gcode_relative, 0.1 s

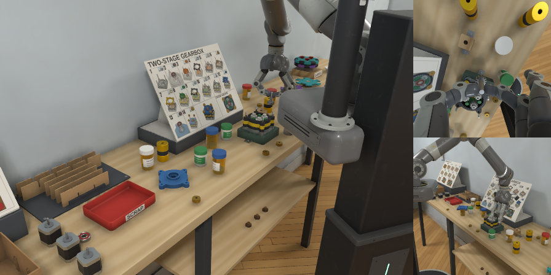R 606 -67 142, 0 -1 -100, -62 -78 1, 6, tips 0 -17 158, 30 97 176, 0 12 160, -30 100 174. Base. Camera -662 644 647, 85 -29 -44, -32 -95 1

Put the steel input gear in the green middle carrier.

G91 G1 X-12.8 Y17.9 Z1.9 A-0.3 B0.2 C-4.1 S0.0
